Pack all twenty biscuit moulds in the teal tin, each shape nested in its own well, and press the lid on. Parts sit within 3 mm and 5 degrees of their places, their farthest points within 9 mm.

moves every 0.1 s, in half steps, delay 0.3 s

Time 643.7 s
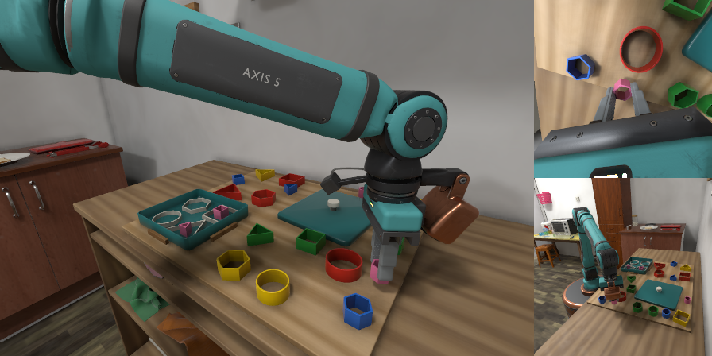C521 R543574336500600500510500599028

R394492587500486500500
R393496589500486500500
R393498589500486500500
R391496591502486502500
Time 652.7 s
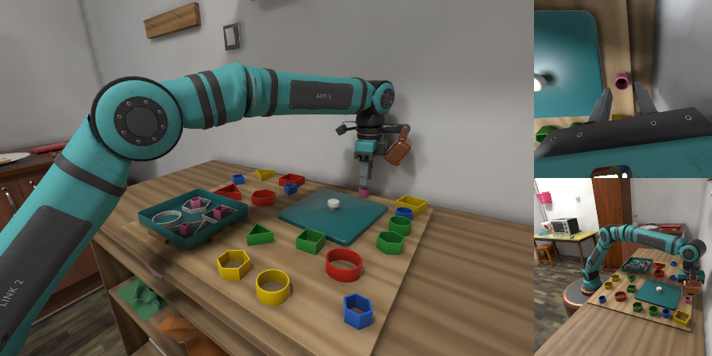C521 R569572425502600504554495584040

R494508502
R494518502499500498500
R494530502
R496532500
R497528499
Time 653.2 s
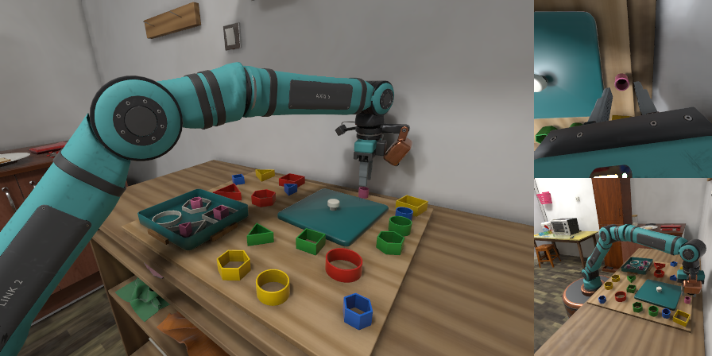C521 R569573426502600504554495584040

R497522499
R497512499
hold
hold
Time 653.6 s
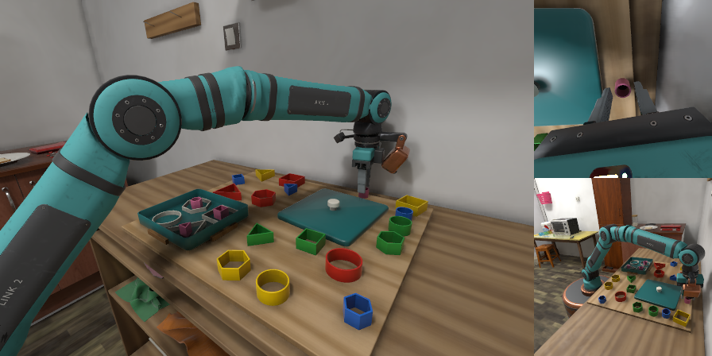C521 R569578426502600504554496584040

hold
R497498499500500500485
hold
hold
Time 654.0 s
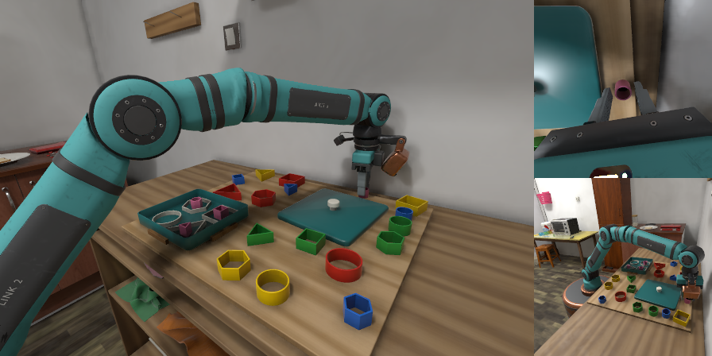C521 R569580426503600504554495584040

hold
R497498499500500500496
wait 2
R487484499
R473470496500498500500
R450448492500496500500
R425434486500492500500
R398432481500492500500
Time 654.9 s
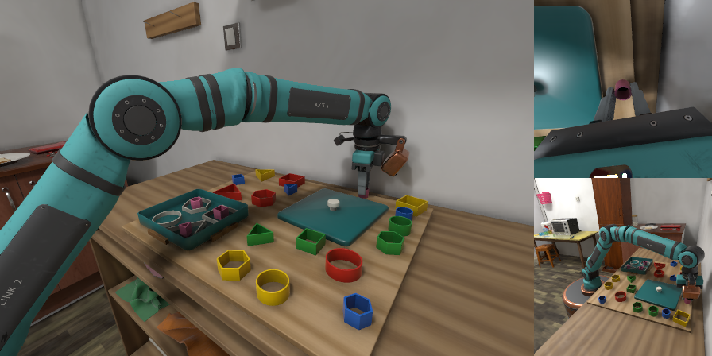C521 R568580426502600504554496584027

R376442477500490500500
R364462474500490500500
R358480474500490500500
R357492474500490500500
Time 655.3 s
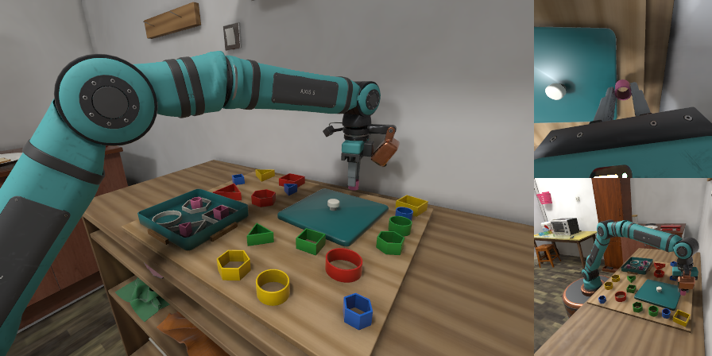C521 R558571424502600504551495586027

R358496472500490500500
R357496473500490500500
R357496473500490500500
R357496471500490500500
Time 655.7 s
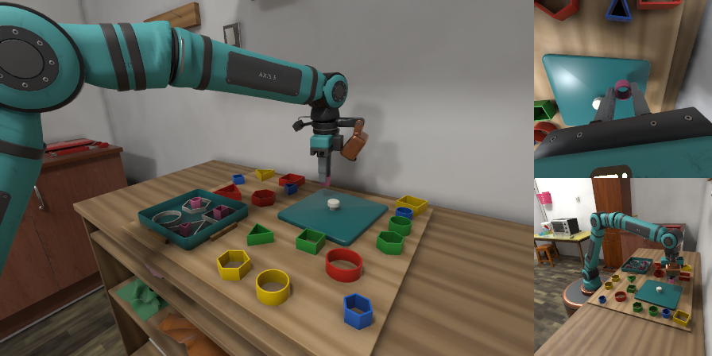C521 R536567420502600504546495589027

R358496474500490500500
R358496472500490500500
R357498472501490502500
R359498472499490503500
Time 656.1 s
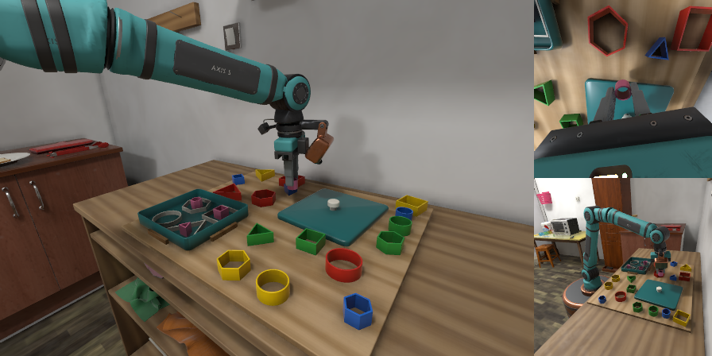C521 R512566415503600505541495591027

R358498473499490503500
R359496472500492500500
R358496473500492500500
R359496471500490500500
